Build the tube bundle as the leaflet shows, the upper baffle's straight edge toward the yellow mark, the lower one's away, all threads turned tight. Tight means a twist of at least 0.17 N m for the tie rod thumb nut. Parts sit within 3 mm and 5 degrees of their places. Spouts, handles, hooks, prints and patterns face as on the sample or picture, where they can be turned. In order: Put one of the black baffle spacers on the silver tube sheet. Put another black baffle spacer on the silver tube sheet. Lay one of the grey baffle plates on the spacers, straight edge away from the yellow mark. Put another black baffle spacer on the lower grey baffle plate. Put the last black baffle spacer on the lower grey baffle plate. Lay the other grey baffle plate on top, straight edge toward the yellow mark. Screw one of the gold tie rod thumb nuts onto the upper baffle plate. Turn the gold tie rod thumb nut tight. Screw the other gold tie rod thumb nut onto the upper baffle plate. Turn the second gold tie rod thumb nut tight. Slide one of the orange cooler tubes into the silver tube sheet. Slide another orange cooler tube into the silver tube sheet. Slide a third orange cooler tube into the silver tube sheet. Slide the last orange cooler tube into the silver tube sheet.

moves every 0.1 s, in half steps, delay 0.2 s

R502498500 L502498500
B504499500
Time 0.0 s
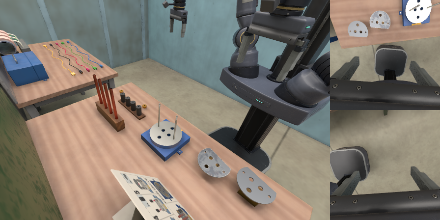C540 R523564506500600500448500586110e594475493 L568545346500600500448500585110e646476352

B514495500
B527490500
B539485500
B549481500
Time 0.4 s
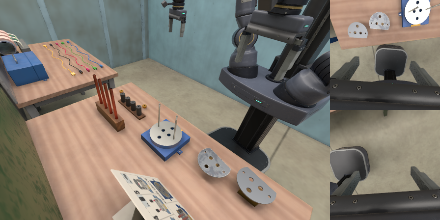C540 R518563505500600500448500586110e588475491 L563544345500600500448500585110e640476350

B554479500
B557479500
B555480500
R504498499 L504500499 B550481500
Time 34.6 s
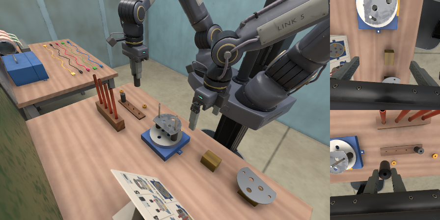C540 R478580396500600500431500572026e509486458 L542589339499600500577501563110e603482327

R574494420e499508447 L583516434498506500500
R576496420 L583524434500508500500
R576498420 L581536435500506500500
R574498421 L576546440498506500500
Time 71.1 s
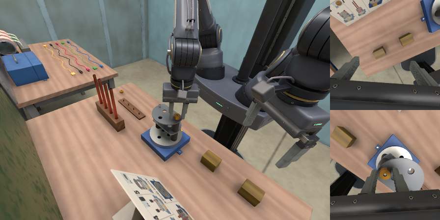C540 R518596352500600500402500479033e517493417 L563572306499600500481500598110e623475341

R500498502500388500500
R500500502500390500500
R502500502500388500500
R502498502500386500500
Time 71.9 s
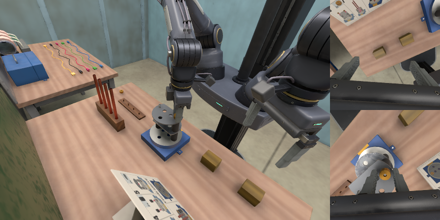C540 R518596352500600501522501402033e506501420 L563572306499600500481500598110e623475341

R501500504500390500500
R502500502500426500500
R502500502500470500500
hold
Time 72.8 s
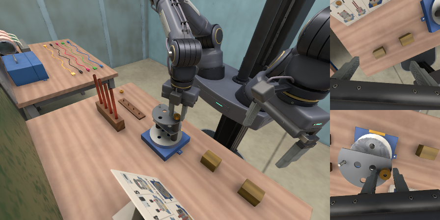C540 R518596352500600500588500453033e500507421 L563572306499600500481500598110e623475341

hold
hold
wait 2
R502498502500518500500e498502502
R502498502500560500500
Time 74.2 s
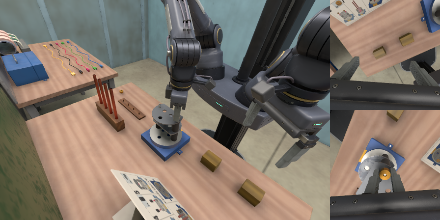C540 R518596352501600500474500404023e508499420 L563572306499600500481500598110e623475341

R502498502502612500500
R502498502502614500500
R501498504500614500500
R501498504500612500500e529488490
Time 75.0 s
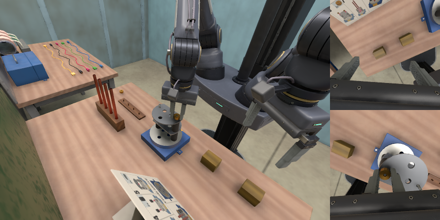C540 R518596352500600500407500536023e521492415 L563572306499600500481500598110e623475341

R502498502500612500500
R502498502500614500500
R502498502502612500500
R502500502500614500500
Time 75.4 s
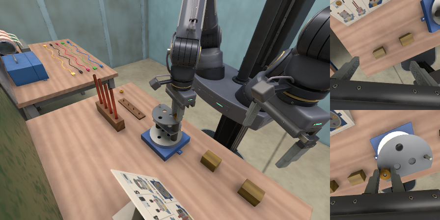C540 R518596352500600500464500593023e530489413 L563572306499600500481500598110e623475341

R502500502500614500500
R502498502500610498500
R502500502500612498500
R502500502500614500500
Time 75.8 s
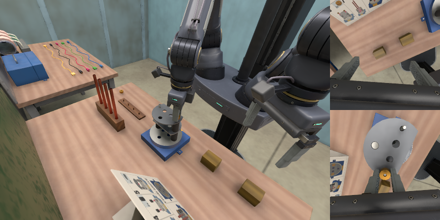C540 R518596352500600500545500589023e539488409 L563572306499600500481500598110e623475341

R502500502500612500500
R502500502500612498500
R502500502500612500500
R502500502500610498500
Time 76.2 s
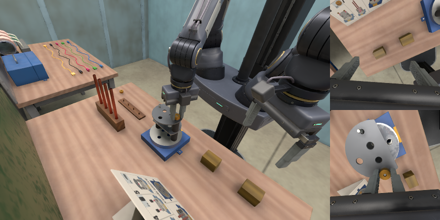C540 R518597352500600500597500525023e548488405 L563572306499600500481500598110e623475341

R502500502500594498500e553520472
R502498502500552500500
R502498502500516500500
hold
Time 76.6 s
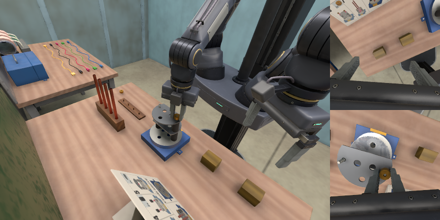C540 R518597352500600500589500455023e558491400 L563572306499600500481500598110e623475341

hold
R502498502500498500510
Re505504495
hold
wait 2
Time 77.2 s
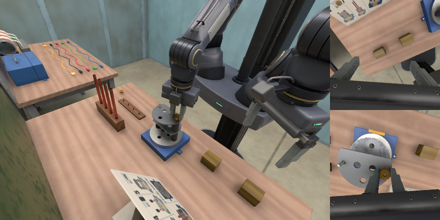C540 R518597352500600500588500453023e561492399 L563572306499600500481500598110e623475341

hold
hold
hold
R500500502500484500500e503504496
R500500502500440500500
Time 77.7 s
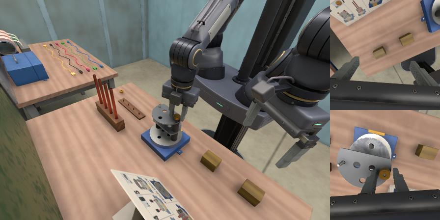C540 R518596352500600500588500453033e561492399 L563572306499600500481500598110e623475341

R502498502500404500500
R499498504498388500500
R501498504500386500500
R502498502500388500500
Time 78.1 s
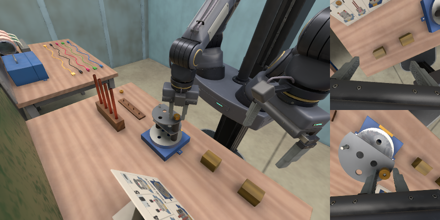C540 R518597352500600500600500501033e558491400 L563572306499600500481500598110e623475341

R502498502500388498500
R500498502500390498500
R500498502498388500500
R500500502498388500500
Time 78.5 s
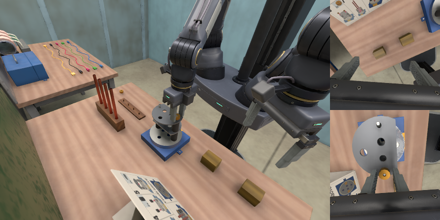C540 R518597352500600501558499581033e546488406 L563572306499600500481500598110e623475341

R501500504500390500500
R502498502500386500500
R502498502500388500500
R500498502500388500500
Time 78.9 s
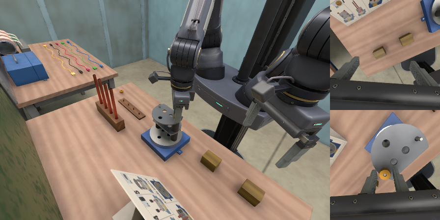C540 R518597352500600500489500599033e539488408 L563572306499600500481500598110e623475341

R500498502500388500500
R500498502500388500500
R501500504500386500500
R501500504500390498500
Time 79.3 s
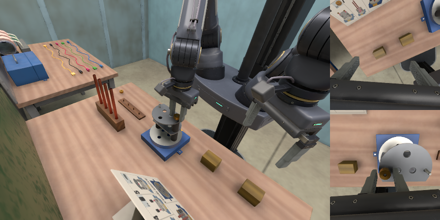C540 R518596352500600500418500558033e531489412 L563572306499600500481500598110e623475341

R502500502500388498500
R500498502498388500500
R502498502498386500500
R502498502500388500500
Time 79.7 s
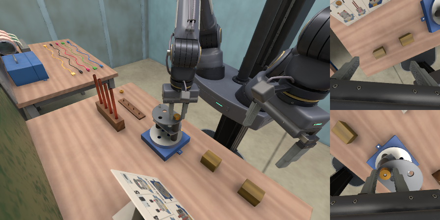C540 R518597352500600500402500479033e522491415 L563572306499600500481500598110e623475341

R500500502500388500500
R500500502500386500500
R502500502500388500500
R502498502500388500500
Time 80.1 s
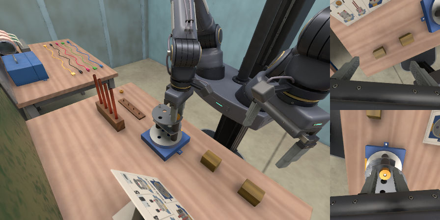C540 R518597352500600500460500408033e513496418 L563572306499600500481500598110e623475341

R499498504500386500500
R500500502498390500500
R502500502498388500500
R502498502500388500500
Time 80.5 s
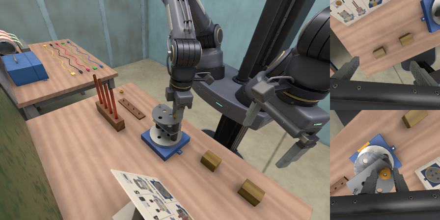C540 R518596352500600500532500405033e508499419 L563572306499600500481500598110e623475341

R502498502500402500500
R502500502500446500500
hold
hold
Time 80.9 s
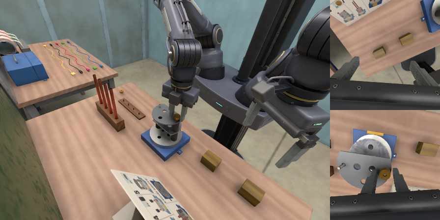C540 R518597352500600500587500451033e503504421 L563572306499600500481500598110e623475341

R500498502500500500467
R500498502
hold
hold
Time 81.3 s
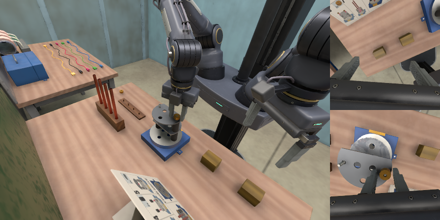C540 R518597352500600500588500453033e502504421 L563572306499600500481500598110e623475341

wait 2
R500498502500504500500
R502498502500538500500
R502498502500582500500
R502498502500606500500
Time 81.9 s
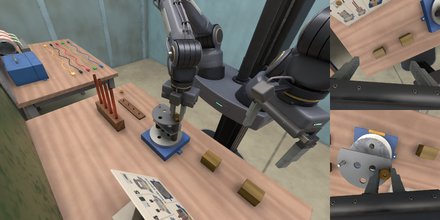C540 R518597352500600500588500452023e502504421 L563572306499600500481500598110e623475341

R502498502500612500500
R500498502500614500500
R499498504500612500500
R499498504500610502500
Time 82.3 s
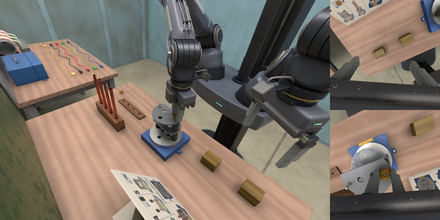C540 R518597352500600500536500407023e507500419 L563572306499600500481500598110e623475341

R499498504500612502500
R501498504500614500500
R501498504500612500500
R501498504502614500500
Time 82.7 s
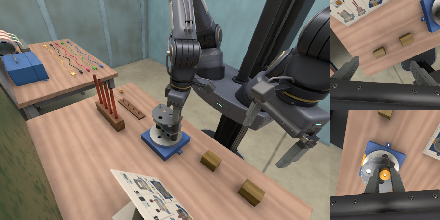C540 R518597352500600500454500411023e514495418 L563572306499600500481500598110e623475341

R501498504502612500500
R501498504500610500500
R501498504502612500500
R501498504502614500500
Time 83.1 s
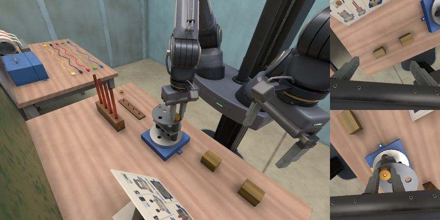C540 R518597352500600500403500474023e521492415 L563572306499600500481500598110e623475341

R501498504502612500500
R501498504502612500500
R501498504502612500500
R502498502502612500500
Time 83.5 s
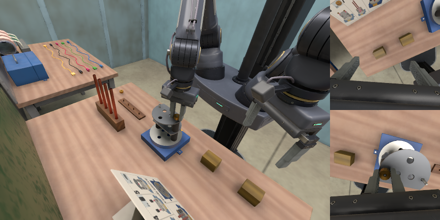C540 R518597352500600500416500555023e529489412 L563572306499600500481500598110e623475341

R502498502502612500500
R502498502502612500500
R502498502500614500500
R502498502500612498500
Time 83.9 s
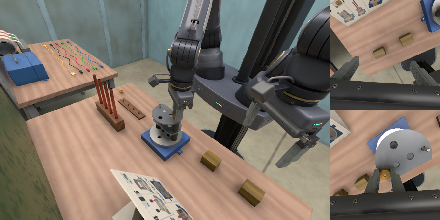C540 R518597352500600500484500599023e538488409 L563572306499600500481500598110e623475341

R502498502500610498500
R502498502500612500500
R502498502500612500500
R502498502500614498500
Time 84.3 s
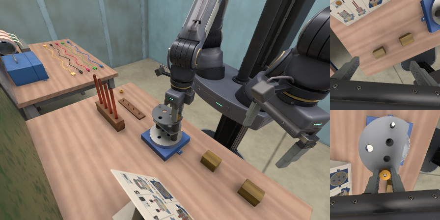C540 R518597352500600500563500577023e547488405 L563572306499600500481500598110e623475341

R502498502500610498500
R502498502500610498500
R502498502500608498500e546522475
R502498502500574498500
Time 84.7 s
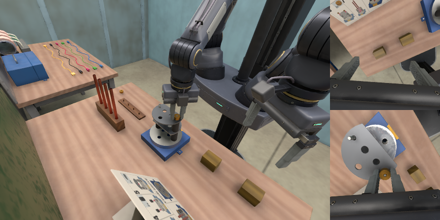C540 R518597352500600500600500505023e557490401 L563572306499600500481500598110e623475341

R502498502500530498500
hold
hold
R502498502500498498510
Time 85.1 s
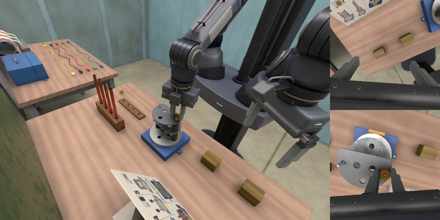C540 R518597352500600500588500452023e564494398 L563572306499600500481500598110e623475341

hold
hold
hold
hold
hold
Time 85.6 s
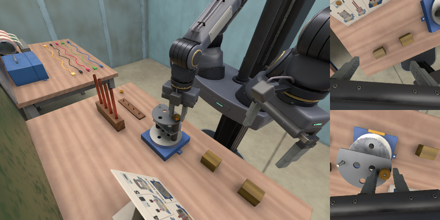C540 R518597352500600500588500453033e564494398 L563572306499600500481500598110e623475341

R500500502500498500500
R500500502500464500500
R501498504500418500500
R499496504498392500500
R500498502498388500500
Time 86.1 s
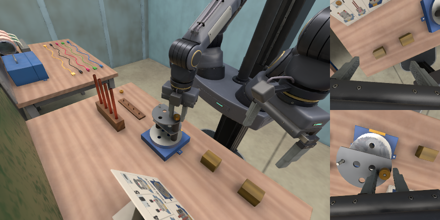C540 R518597352500600500592500462033e562493398 L564572306499600500481500598110e623475341

R502500502500390500500
R502498502500388500500
R502498502500386500500
R500498502498390500500
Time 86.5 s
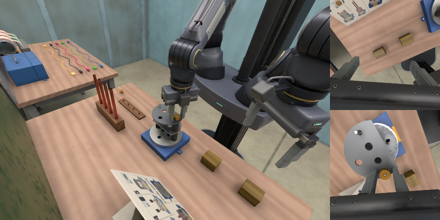C540 R518597352500600500591500541033e553490402 L563572306499600500481500598110e623475341

R500498502498388500500
R499498504500390500500
R501498504500386500500
R502498502500386500500
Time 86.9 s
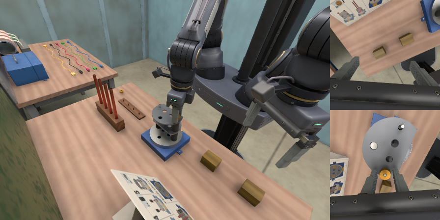C540 R518597352500600500531500595033e544488406 L563572306499600500481500598110e623475341

R502498502500390500500
R500500502500388500500
R500498502500386500500
R502498502500390500500
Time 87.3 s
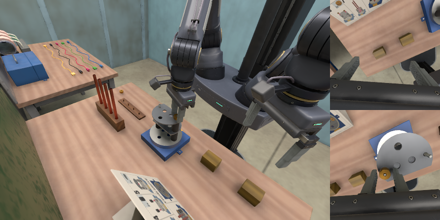C540 R518597352500600500450500586033e535488410 L563572306499600500481500598110e623475341

R502498502500390500500
R501500504500386498500
R499498504500388498500
R500498502500390500500
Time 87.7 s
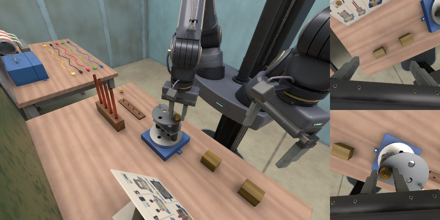C540 R518597352500600500402500520033e527490413 L563572306499600500481500598110e623475341

R502500502500386500500
R502500502498388500500
R500498502498386500500
R502498502500390500500
